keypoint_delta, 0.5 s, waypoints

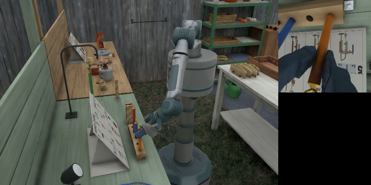R -13 727 956, -63 75 18, -27 1 -96, 17. Base. Camera 1676, -1 45 89, 100 2 0

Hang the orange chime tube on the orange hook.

R500467501499500495502500503 B500500500
